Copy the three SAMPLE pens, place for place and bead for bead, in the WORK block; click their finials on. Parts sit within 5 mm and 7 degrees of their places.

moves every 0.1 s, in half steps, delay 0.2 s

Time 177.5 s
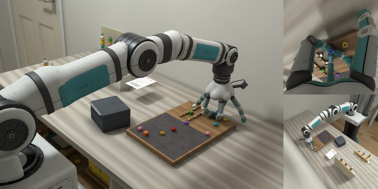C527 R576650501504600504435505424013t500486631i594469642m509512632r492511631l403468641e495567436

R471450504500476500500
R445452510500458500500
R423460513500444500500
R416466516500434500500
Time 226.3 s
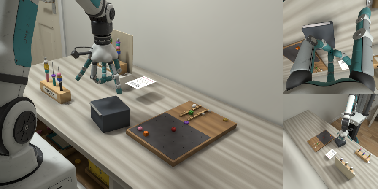C527 R458618508501600500557499582011t500487631i598468641m508511631r492511631l411471645e438507420

R390486559500514503500
R392488563500516503500
R398492564501516502500
R407494559501512502500
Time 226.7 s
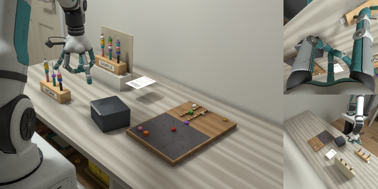C527 R437616520500600499565500576011t500487631i598468641m508511631r492511631l411471645e431511428

R426496548501510502500
R449498532
R471498518503504500500
R489498505
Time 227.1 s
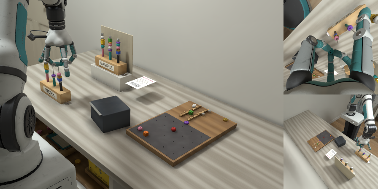C527 R420615532500600499571500571011t500487631i598468641m508511631r492511631l411471645e425517436

hold
hold
hold
hold
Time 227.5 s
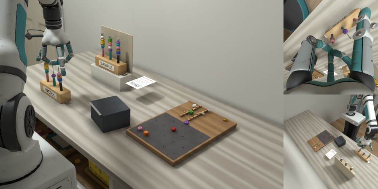C527 R419615533500600500572500570011t500487631i598468641m508511631r492511631l411471645e425517437

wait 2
R502498499
R501502502
R498506504
R496506505
R498506504
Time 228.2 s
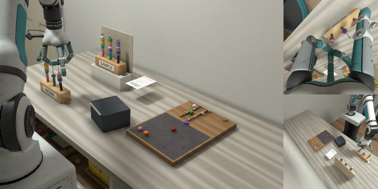C527 R418617534500600500572500570011t500487631i598468641m508511631r492511631l411471645e425518438

R500508500
R500508497
R500508497m498497499r504496496
hold
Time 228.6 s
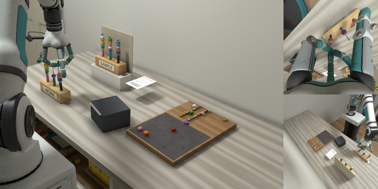C527 R418619535500600500572500570011t500487631i598468641m508511631r492511631l411471645e424519439

hold
hold
R502512496
R503524498
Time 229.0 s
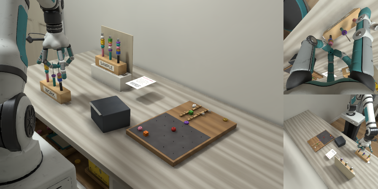C527 R418619535500600500572500570011t500487631i598468641m508511632r492511631l411471645e424519439

R503524498
R500518497
hold
hold
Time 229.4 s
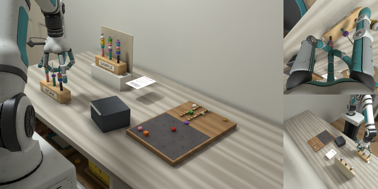C527 R419625535500600500572500570011t500487631i598468641m508511632r492511631l411471645e425521441

R500498497
R500498497
Rt500503498r503497497
Rt500501499i501500500m499499499r501499499
Rt500499500m500501500r500501500
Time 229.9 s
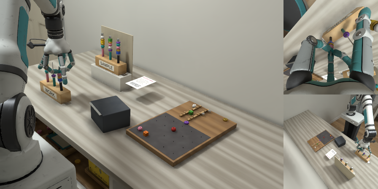C527 R419625535500600500572500570011t500487631i598468641m508511632r492511631l411471645e425521441

hold
Rt500499500m501501500r499501500
Ri499500501m501501500
Rt500497500m502502500r498502500
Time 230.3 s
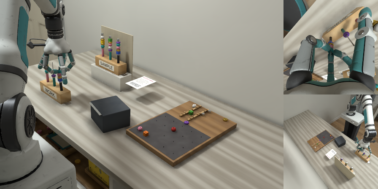C527 R419625535500600500572500570014t500485632i598468641m509512633r492512632l411471645e425521441

Ri499500501
Ri504499497m501502500l493498496
Rt500499500i509497493r499501500l487496492
Ri508497494l487496492
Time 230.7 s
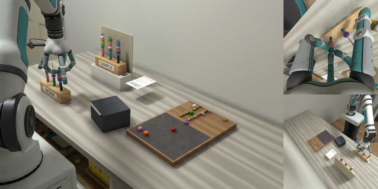C527 R419625535500600500572500570019t500482632i598468641m511514633r490514632l410470645e425521441

Rt500499501r499501501l487496492
Ri510497492l490497493
Ri507498494l491497493
Ri507498494l493498494
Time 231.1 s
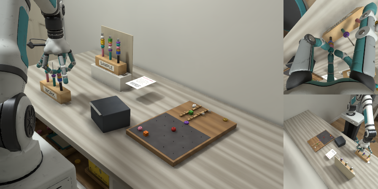C527 R419625535500600500572500570021t500482633i606465635m511515633r489515632l394465635e425521441

R500494497i504499496
R500478497i503499497
R502458496
R521444488500506500500
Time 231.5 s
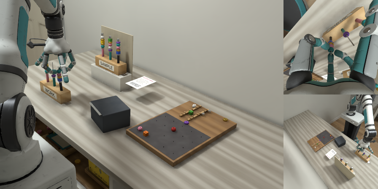C527 R419623535500600500572500570021t500481633i612464630m511515633r489515633l388463630e425520440

R545442477500512500500
R579464466500520500500
R606492456500528500500
R620508451500530500500
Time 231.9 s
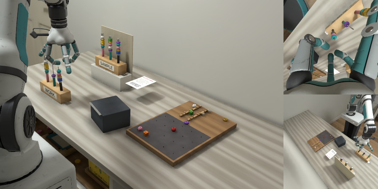C527 R429613530500600501578500563021t500481633i613464629m511515633r489515633l388463629e428515434

R620514451499530498500
R617518450499532498500
R617518450500532500500
R617520450500532500500
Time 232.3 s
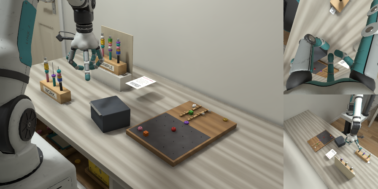C527 R458617518500600500592500540021t500481633i613464629m511515633r489515633l388463629e437512428

R618522452499532498500
R618524452499530498500
R617526450499530498500
R615526451499530498500
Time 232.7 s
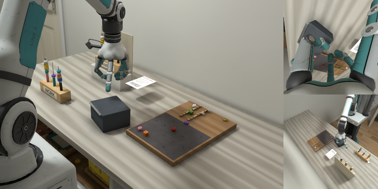C527 R482622509499600500598501520021t500481633i613464629m511515633r489515633l388463629e447512425

R615528451502530499500
R615530451502530499500
R615532451499532498500
R614534453499532498500
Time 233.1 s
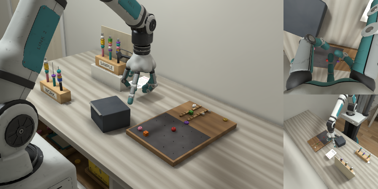C527 R507628499499600500600501496021t500481633i613464629m511515633r489515633l388463629e458515425

R612538454500530497500
R604538457500526497500
R591536462500522497500
R566528472502516499500
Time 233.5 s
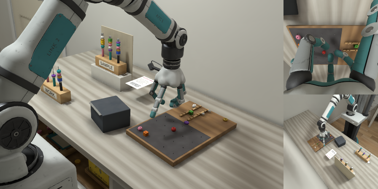C527 R532637489500600500596500474021t500481633i613464629m511515633r489515633l388463629e471523425

R543518481500512500500
R522506489
hold
R499498498
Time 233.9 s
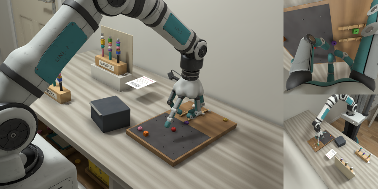C527 R543642484499600500594501465021t500481633i613464629m511515633r489515633l388463629e477528425

hold
hold
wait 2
R497498500
hold
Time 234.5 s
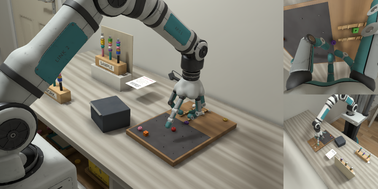C527 R543642484500600500594500465021t500481633i613464629m511515633r489515633l388463629e477527425

hold
R500498497
hold
R502506499
R507520503
R510530503
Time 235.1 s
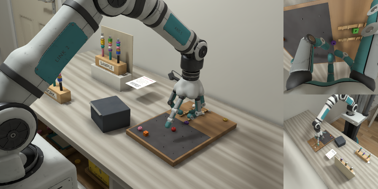C527 R543642485500600500594500465021t500481633i613464629m511515633r489515633l388463629e478528426

R507530503
R503526500502500499500
R502524499
R500516497
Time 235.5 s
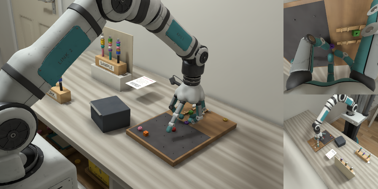C527 R544649486500600500594500465021t500481633i613464629m511515633r489515633l388463629e480532428

R500506497
hold
hold
R499498498t500502500m499499500r501499500
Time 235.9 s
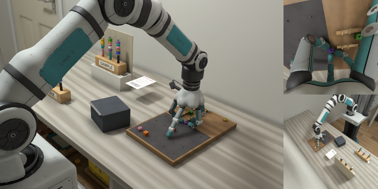C527 R545652486500600500594500465021t500481633i613464629m511515633r489515633l388463629e481533428

Rt500505500m497496500r503496500
Rt500505500
Rt500501499m499499499r501499499
Rt500503497i497501503m499497497r502498497l503501502
Rt500505495i494502505m497496496r503496496l506502505
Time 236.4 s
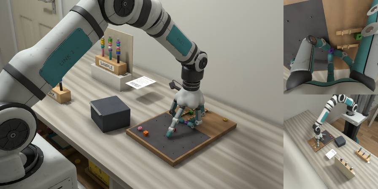C527 R544651486500600500594500465015t500485633i613464629m509513633r491512633l388463629e481533428

R499494498t500506496l506502505
R499478498t500503498i494502505m498497498r501498499l506502505
R494460499t500502499i494502505l506502505
R475442506500494500500i494502505m497497497l506502504
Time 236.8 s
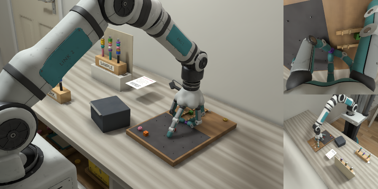C527 R544650486500600500594500465013t500487631i607466634m509512632r492512631l394465634e480532428

R450428516500486500500i494502504m497496497r502498498l506502504
R421426527500480500500i494502504l506502504
R401432534498474501500i495501503r502497498l507502504
R391440537498472501500t500503499i494502503l507502504
